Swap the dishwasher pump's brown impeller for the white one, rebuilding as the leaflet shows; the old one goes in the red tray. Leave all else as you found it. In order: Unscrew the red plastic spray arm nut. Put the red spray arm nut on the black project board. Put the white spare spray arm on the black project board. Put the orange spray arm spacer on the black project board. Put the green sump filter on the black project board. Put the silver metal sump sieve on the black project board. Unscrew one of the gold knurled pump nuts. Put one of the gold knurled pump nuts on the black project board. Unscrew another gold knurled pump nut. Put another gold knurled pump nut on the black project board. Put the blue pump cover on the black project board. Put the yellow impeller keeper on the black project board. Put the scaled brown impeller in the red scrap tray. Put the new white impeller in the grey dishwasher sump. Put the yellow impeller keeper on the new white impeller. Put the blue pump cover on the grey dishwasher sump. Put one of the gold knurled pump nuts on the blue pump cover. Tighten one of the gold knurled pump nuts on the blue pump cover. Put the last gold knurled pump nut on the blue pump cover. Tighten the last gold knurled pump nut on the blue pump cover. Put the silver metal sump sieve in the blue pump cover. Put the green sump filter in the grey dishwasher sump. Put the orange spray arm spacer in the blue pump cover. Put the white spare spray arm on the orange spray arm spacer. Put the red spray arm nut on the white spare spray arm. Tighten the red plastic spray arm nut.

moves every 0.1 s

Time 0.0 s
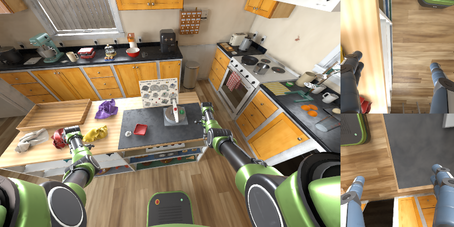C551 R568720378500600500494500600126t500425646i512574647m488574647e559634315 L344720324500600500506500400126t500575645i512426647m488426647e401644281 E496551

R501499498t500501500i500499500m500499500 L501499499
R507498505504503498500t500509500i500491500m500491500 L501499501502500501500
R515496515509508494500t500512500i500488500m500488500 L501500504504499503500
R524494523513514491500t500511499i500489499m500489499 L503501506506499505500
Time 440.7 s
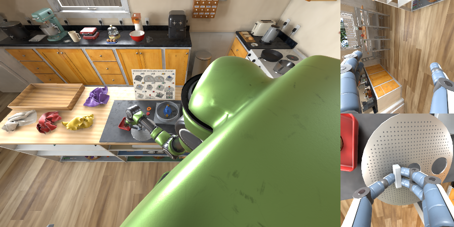C556 R434713358520598501598480505006t500489644i512513646m488512646e503659300 L362669206418557509557582494126t500575645i512426647m488426647e475660193 E446556

R535455534
R541462540500503499500
R544468544500503499500
R546472545500504499500
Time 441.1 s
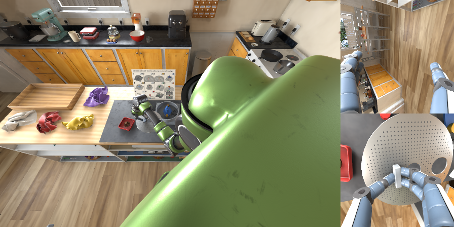C556 R445702369520598501598480502006t500489644i512513646m488512646e505659303 L362669206418557509557582494126t500575645i512426647m488426647e475660193 E446556

R547474546
R547476547500503499500
R548478547500503499500
R548479547500503499500
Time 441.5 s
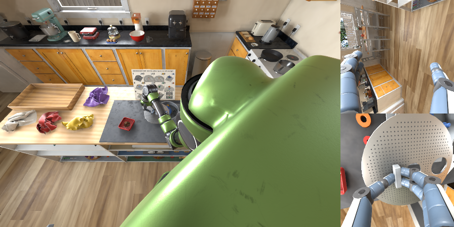C556 R460694384520598500598480499006t500489644i512513646m488512646e506657311 L362669206418557509557582494126t500575645i512426647m488426647e475660193 E446556

R549481547500503499500
R547484546500503500500
R542492541500503500500
R535500534
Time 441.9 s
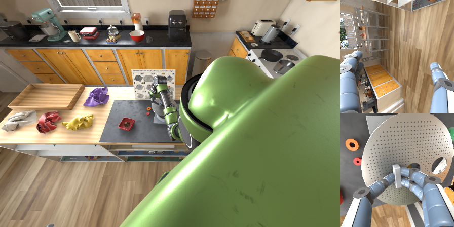C556 R476689401520598498598480495006t500489644i512513646m488512646e508654321 L362669206418557509557582494126t500575645i512426647m488426647e475660193 E446556

R524509522
R513514511501501499500
R505512504
hold
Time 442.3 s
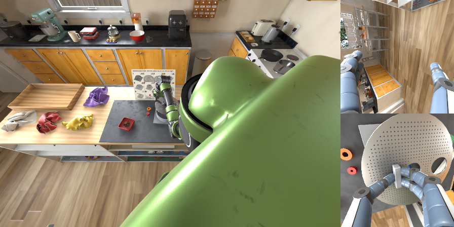C556 R481693405520598498598479494006t500489644i512513646m488512646e510653324 L362669206418557509557582494126t500575645i512426647m488426647e475660192 E446556

R500501499
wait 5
R500498498
hold
hold
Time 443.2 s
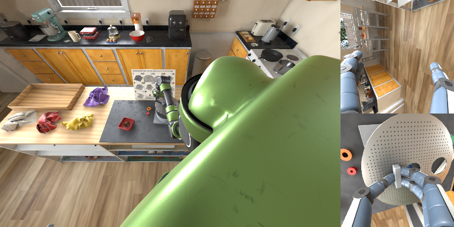C556 R481694405521598499598479494006t500489644i512513646m488512646e510653324 L362669206418557509557582494126t500575645i512426647m488426647e475660193 E446556

R501505498500500499500
R501511498
R501517498
R501518499
